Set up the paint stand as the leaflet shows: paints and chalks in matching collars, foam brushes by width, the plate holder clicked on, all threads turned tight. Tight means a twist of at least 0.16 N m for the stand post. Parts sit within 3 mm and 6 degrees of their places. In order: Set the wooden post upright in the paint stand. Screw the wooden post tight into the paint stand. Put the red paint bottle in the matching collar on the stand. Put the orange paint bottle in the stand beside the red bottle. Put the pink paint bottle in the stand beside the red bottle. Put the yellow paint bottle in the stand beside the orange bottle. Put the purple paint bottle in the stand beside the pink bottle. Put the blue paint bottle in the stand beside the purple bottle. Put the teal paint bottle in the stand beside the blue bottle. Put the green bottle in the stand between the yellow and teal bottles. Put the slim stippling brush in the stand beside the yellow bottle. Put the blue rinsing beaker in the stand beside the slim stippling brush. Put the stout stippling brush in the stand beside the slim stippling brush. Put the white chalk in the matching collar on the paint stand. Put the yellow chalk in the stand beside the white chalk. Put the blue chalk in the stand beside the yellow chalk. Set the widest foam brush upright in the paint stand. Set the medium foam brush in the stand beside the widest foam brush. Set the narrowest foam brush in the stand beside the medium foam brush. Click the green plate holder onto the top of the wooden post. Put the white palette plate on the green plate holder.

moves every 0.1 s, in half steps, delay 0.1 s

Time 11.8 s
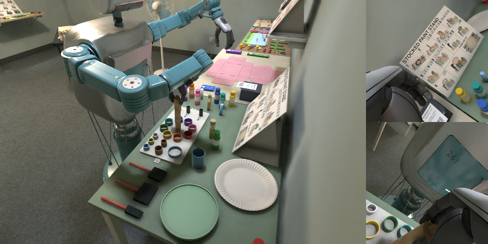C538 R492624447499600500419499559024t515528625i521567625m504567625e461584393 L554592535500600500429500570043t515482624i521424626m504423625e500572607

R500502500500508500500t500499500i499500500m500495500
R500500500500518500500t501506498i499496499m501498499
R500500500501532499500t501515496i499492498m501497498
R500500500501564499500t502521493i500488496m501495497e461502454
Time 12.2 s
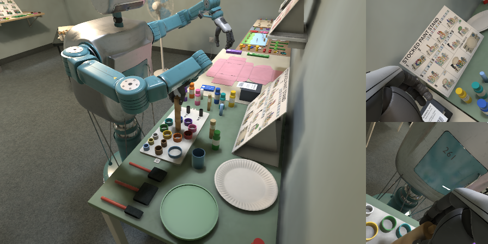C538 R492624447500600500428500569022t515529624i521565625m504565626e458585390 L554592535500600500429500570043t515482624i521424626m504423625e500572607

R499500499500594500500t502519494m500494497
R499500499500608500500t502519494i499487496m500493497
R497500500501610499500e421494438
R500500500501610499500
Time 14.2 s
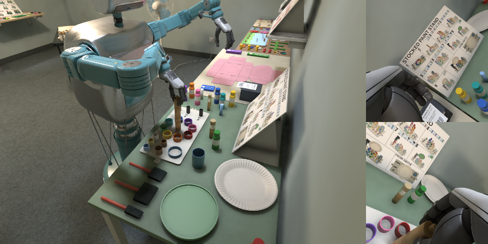C538 R492624448501600500571499430020t515530624i521565625m504565625e462571394 L554592535500600500429500570043t515482624i521424626m504423625e500572607

hold
R499500499500498500500t502512497i500491498m500495499e497486497
R499500499500494500500t500503500i500498500m500499500e496480496
R499500499500484500500t500499500i500501500m500501500e490484487
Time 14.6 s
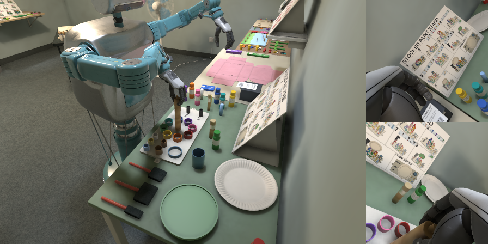C538 R492624448501600500572499431021t515529624i521566626m504565626e462569394 L554592535500600500429500570043t515482624i521424626m504423625e500572607

R499500499500468500500t499499500i500501500m500502500
R499500499500434500500t499498500i500502500m500502500
R500500500500404500500t499498500i500502500m500503500
R499500499500390500500t500494500i500505500m500505500e408498417
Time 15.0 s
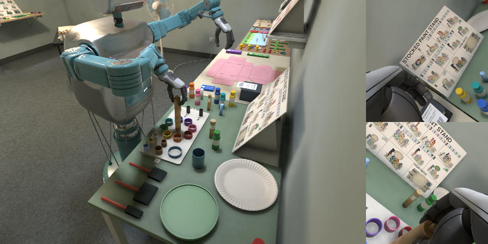C538 R492624448501600500595499469026t515527624i521569626m504568626e453568384 L554592535500600500429500571043t515482624i521424626m504423625e501572607

R499500499500390500500t500495500i500503500
R499498499500396500500
R499500499503402500500
R501498499503408500500
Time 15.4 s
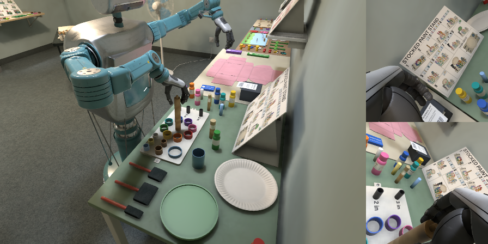C538 R491625448500600499590500544035t515522624i521572626m504572626e436568372 L554592535500600500429500570043t515482624i521424626m504423625e500572607

R503498497501414499500
R504498498501420499500e499500499
R504500498503420500500e516508507
R504498498500418500500
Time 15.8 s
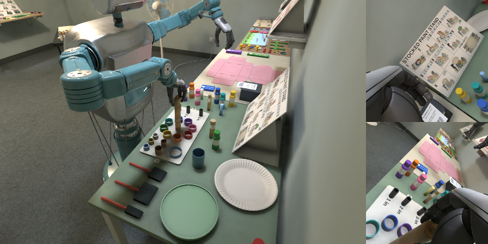C538 R492624447500600500548500588035t515522624i521572626m504572626e435569372 L554592535500600500429500570043t515482624i521424626m504423625e501572607

R501500499500414500500
R500500500500404500500e556530534
R500500500500392500500
R501500501500388500500e579514562
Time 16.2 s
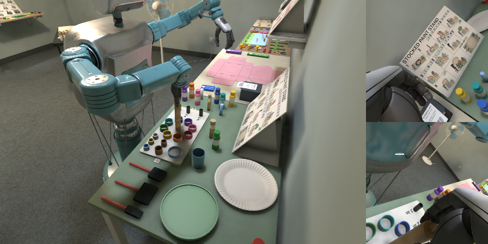C538 R492624447500600501479499598035t515522624i521572626m504572626e446575378 L554591535500600500429500570043t515482624i521424626m504423625e500572607

R501502501499392501500
R503500500497404500500
R500500500499426499500e546496553
R500500500499458499500
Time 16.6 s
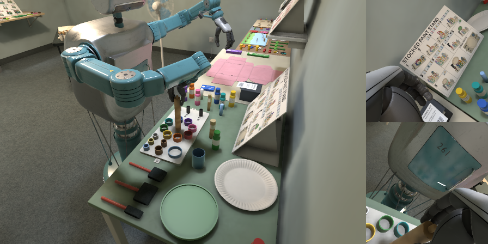C538 R492624447499600501422499562035t515522624i521572626m504572626e460576391 L554592535500600500429500570043t515482624i521424626m504423625e501572607

hold
R501502499497498500500
hold
R500500500
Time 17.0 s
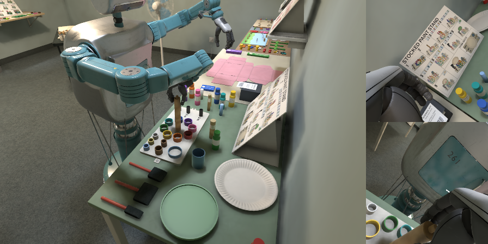C538 R492624447499600500418499557035t515522624i521572626m504572626e461576393 L554592535500600500429500571043t515482624i521424626m504423625e500572607

Rt500505500i500495500m500496500
R499500499t500506500i500493500m500494500
R499500499500502500500t500506500i500493500
R500500500500504500500t500505500i500493500m500494500
R500500500500504500500t500505500i500499500m500494500
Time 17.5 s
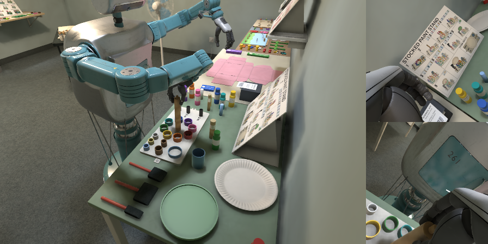C538 R492624447499600500418499558024t515527625i521566626m504567626e460576392 L554592535500600500429500570043t515482624i521424626m504423625e500572607

R500502500500504500500t501504499i500495498m500498499
R500502500500508500500t501511497i499490497m500497498
R500500500500518500500t502514495i499488496m500496497
R500500500500534500500i499489497
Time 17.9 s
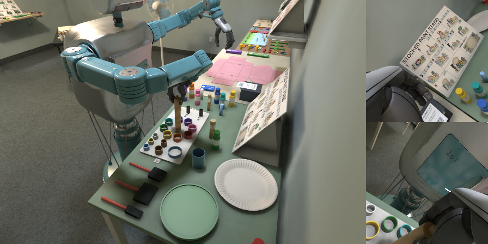C538 R492624447499600500421499561021t515528625i522565626m504565626e460576392 L554592535500600500429500570043t515482624i521424626m504423625e500572607

R500500500501566499500t502514496i499488497m501495498e458496454
R500500500500594497500t502515496
R499500499501608499500t501516496
R499500499501610499500t502518495i499486495m500494498e424480441
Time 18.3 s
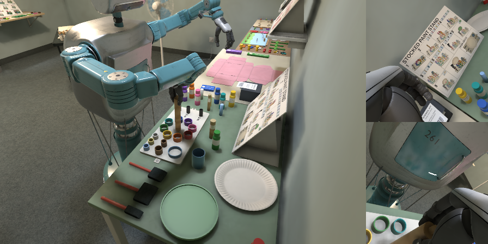C538 R492624447500600500464501593020t515529624i521564626m504565625e447575379 L554592535500600500429500571043t515482624i521424626m504423625e500572607

R500500500500608500500t502519494i499485495m500493498
R500500500501604499500t503519494e441450469
R501500499501592499500
R499500499501580499500e472450492
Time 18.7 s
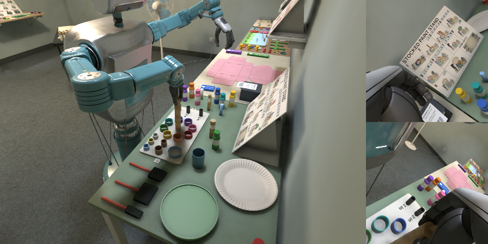C538 R492624448500600499532501595020t515529624i522564626m504565625e437569373 L554592535500600500429500570043t515482624i521424626m504423625e500572607

R499500499500576500500e487478496
R497502500500578500500e501520499
R499502499500582500500e517556502
R500500500501582499500e531554511
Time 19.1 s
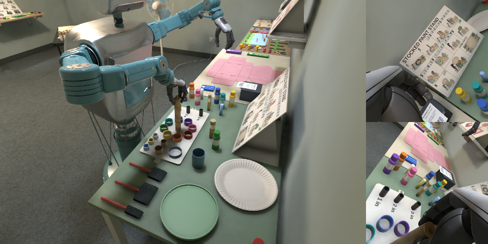C538 R492624448500600500583500555020t514530624i522564626m504565625e435568372 L554591535500600500429500570043t515482624i521424626m504423625e500572607

R500500500499578499500
R500500500499558499500
R499500499499530499500
hold
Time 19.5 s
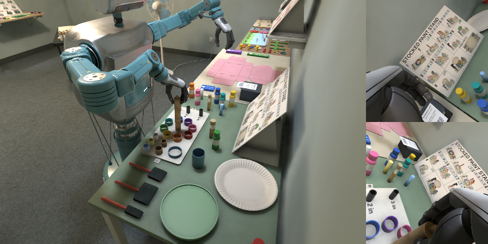C538 R492624448501600500599499513020t514530624i522564626m504565625e442572375 L554592535499600500429500570043t515482624i521424626m504423625e501572607

hold
R499500499499496501500t502514496i499488497m500494498
R499500499499492501500t501505499i500496499m500498499
R499500499499484501500t500499500i500501500m500501500
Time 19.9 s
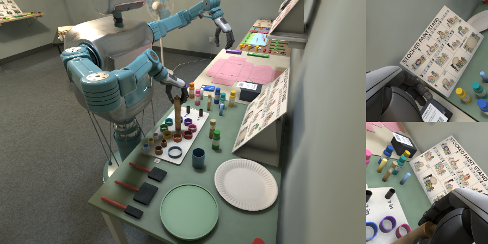C538 R492624448501600500599499510020t515530624i522564626m504565626e442572376 L554592535500600500429500570043t515482624i521424626m504423625e500572607

R499500499499470501500i500501500
R497500497499444501500t499498500i500501500m500502500
R497502497500420500500t499498500i500502500m500502500e454486476
R497502497501412501500t500494500i500506499m500505500
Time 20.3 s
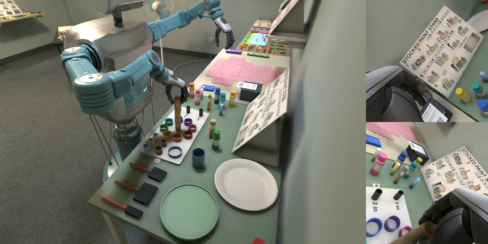C538 R491624448500600499592500540025t515528624i522567627m504568626e436571372 L554592535500600500429500570043t515482624i521424626m504423625e500572607

R500498497500414500500i499506499m501506500
R504498498501416499500m501505499
R504498498501414499500i499501500m500501500e519512510
R501500499500410500500i500499500m500499500
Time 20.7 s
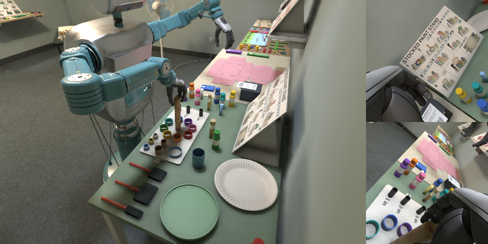C538 R492624447501600500550500587036t515522624i521573626m504574625e435572372 L554592535500600500429500570043t515482624i521424626m504423625e500572607

R501500499499404501500m500498500
R501502499499398501500i500499500e566526541
R503500500500392500500
R500500500500390500500e575508563
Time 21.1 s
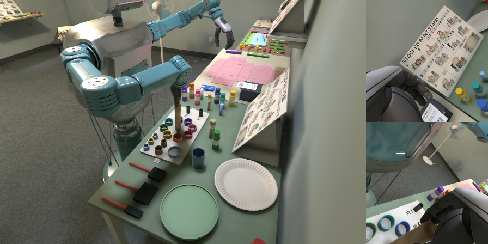C538 R492624447500600500490500599035t515522624i521572626m504572625e444576377 L554592535500600500429500570043t515482624i521424626m504423625e500572607

R500500500499400501500
R500500500497416500500
R501502499497444500500
R501500499497474500500
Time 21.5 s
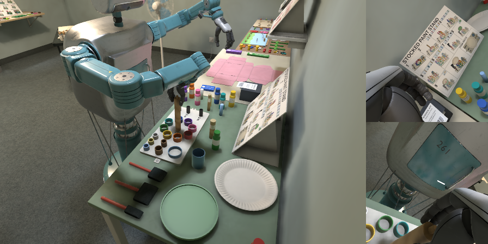C538 R492624447500600501427499568035t515522624i521572626m504572625e458578389 L554592535500600500429500570043t515482624i521424626m504423625e500572607

hold
R500500500
Ri500499500m500499500
Rt500505500i500494500m500495500
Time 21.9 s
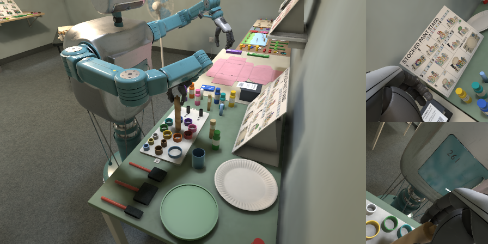C538 R492624447500600500419499559035t515522624i521572626m504572625e460578392 L554592535500600500429500571043t515482624i521424626m504423625e500572607

R500500500500502500500m500495500
R500500500500504500500i500494500m500495500
R500500500500504500500t500504500i500494500m500495500
R500500500500504500500t500504500i500499500m500495500
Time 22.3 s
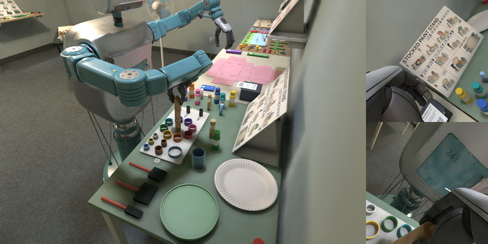C538 R492624447499600500420499560025t515527624i521566626m504567626e460578392 L554592535500600500429500570043t515482624i521424626m504423625e500572607

R501502499500504500500t500499500i500497499m500499499
R501502499500512500500t501507498i499493498m500498498e494494492
R500500500500524500500t501514496i499488497m500495498
R500500500500550500500t502518495i499486496m500493498
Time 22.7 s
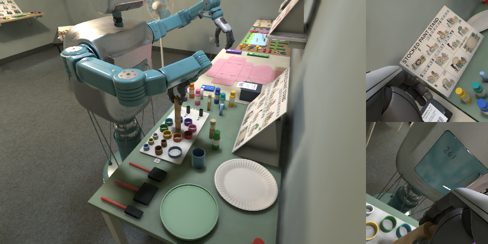C538 R492624447499600500427500568021t515529624i521564626m504565625e458577390 L554592535500600500429500570043t515482624i521424626m504423625e500572607

R500500500500582500500t502518495
R500500500500602497500e432490435
R500500500500610497500i499486495
R500500500501608499500
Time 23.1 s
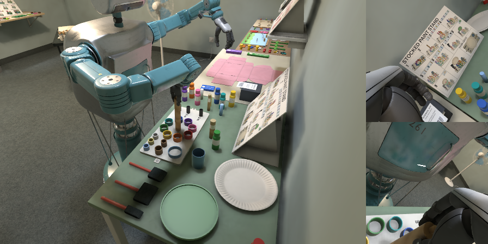C538 R492624447500600499476501597020t515529624i521564626m504565625e449577381 L554592535500600500429500571043t515482624i521424626m504423625e500572607

R500500500503606500500e434466459
R500500500501598499500e449442476
R500500500501586499500
R500500500501578499500
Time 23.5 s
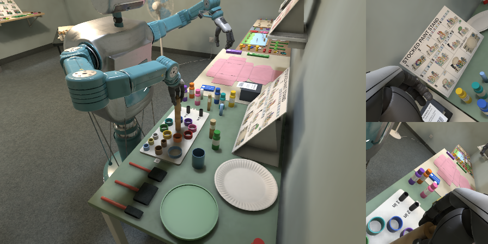C538 R492624448500600499548501588020t515529624i521564625m504565625e436569372 L554591535500600500429500570043t515482624i521424626m504423625e500572607

R500500500501576499500e494468500
R500500500500578500500
R500500500500582500500
R500500500500592500500
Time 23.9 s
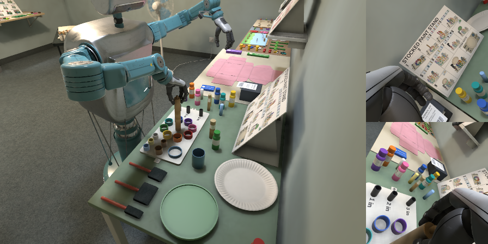C538 R492624448500600499591500541020t515529624i521564625m504565625e437562374 L554592535500600500429500570043t515482624i521424626m504423625e501572607

R500500500499602499500e570494545
R500500500499606499500
R500500500499608499500e589492583
R501500499499610499500e584482594
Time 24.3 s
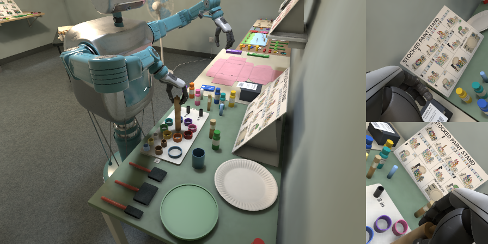C538 R492624448500600500594500467020t515529624i521564625m504565625e453562386 L554592535500600500429500570043t515482624i521424626m504423625e500572607

R501500499497608500500e570470598
R500500500497608500500e553454598
R501500499499606499500e536442593
R500500497499594499500e521452576 Le500502500
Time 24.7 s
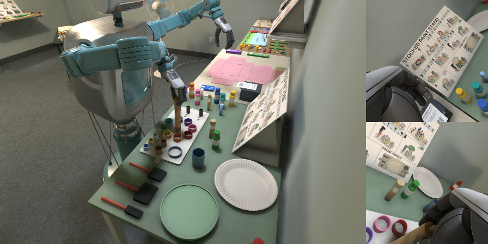C538 R493624448500600499542499409020t515529624i521564625m504564625e465553406 L554592535500600500429500570043t515482624i521424626m504423625e500572607

R499500499500576500500e511464558
R500500500500546500500
hold
R499500499500502500500
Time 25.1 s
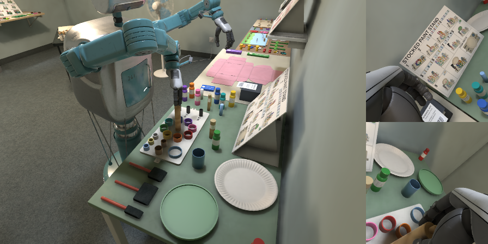C538 R493624448500600499506499400020t515529624i521564625m504564625e467548414 L554592535500600500429500570043t515482624i521424626m504423625e500572607

hold
hold
R499500501e504516493
Re508542480
Re511560477
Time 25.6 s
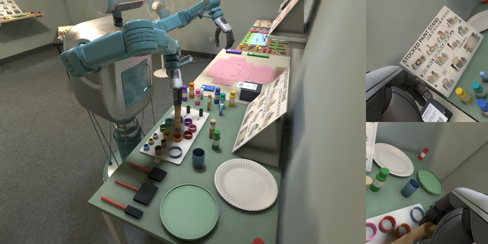C538 R493624448500600499506499400020t515529624i521564625m504564625e468552412 L554592535500600500429500570043t515482624i521424626m504423625e500572607

Re509564479
Re507554484
hold
hold
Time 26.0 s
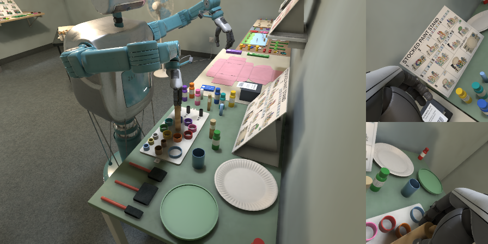C538 R493624448500600499506499400020t515529624i521564625m504564625e469562408 L554592535500600500429500570043t515482624i521424626m504423625e501572607

hold
Ri499487496
R500500500500498500500t501508498i499494498m500497499
R500500500500494500500t500499500i500501500m500501500e497488500
R499500501500484500500e494472503
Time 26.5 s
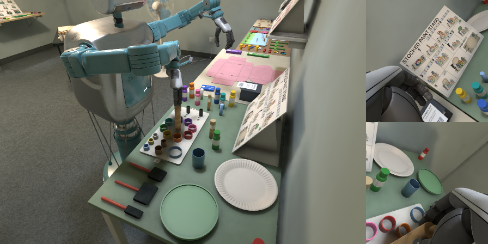C538 R493624448500600499508499400021t515529624i521564626m504565625e469561408 L554592535500600500429500570043t515482624i521424626m504423625e501572607

R499500501500468500500t500499500i500501500m500502500e489458497
R499500501500436500500t500498500i500501500m500502500
R499500501500406500500t500497500i500503500m500503500
R497500500501392501500t500494500i500506500m500505500e455478434
